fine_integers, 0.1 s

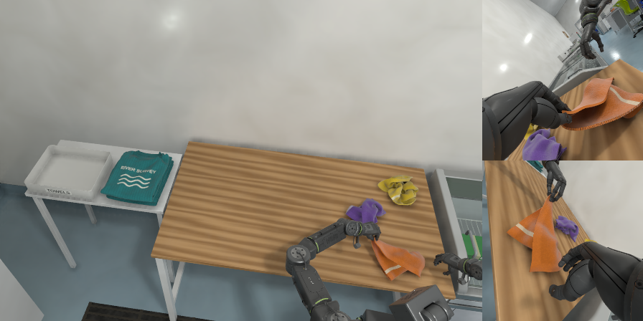R 531 -269 117, 9 6 -99, 75 65 11, 35, tips 13 16 104, 18 63 105, 3 63 105, -11 63 102, -23 65 92. L 614 11 131, 17 -39 -91, -37 83 -42, 0, tips 13 -33 105, 19 -43 106, 4 -43 106, -11 -38 102, -24 -40 92. Base. Camera -491 456 1651, 69 11 -72, 20 -98 3
53118,-26883,11737,12795,27984,1391,3476,1283,1552,10412,1780,6278,10502,342,6297,10520,-1058,6261,10225,-2319,6498,9181,61433,1117,13067,-6199,29213,-6494,0,1294,-3291,10508,1862,-4281,10574,393,-4278,10568,-1055,-3812,10174,-2352,-4040,9172,0,0,0

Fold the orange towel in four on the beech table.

52674,-24694,9792,13856,26457,3438,2152,1330,2266,10313,1781,6003,10453,342,6198,10472,-1059,6162,10224,-2313,6472,9181,61441,1092,13085,-6202,29209,-6487,0,1686,-6704,8539,1490,-2223,9584,423,-3269,9995,-1053,-3891,10170,-2341,-4111,9170,-2,0,0
